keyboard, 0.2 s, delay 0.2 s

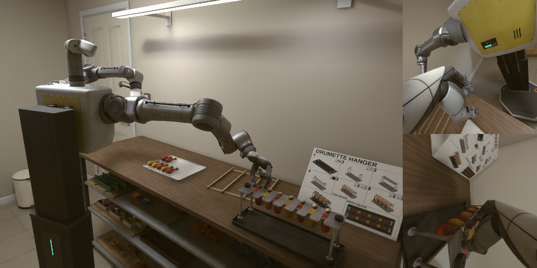R 268 519 1043, -19 72 -67, 96 0 -27, 16, tips 15 28 135, 16 74 136, 7 47 80, -11 44 71. L -372 303 1456, 0 100 0, -27 0 96, 35, tips 14 -25 134, 25 -77 136, 7 -76 135, -11 -44 71. Base. Camera 691, 0 27 96, 100 -2 0

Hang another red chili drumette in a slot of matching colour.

R> a7 r12 w17 i1 q3 j2 x1
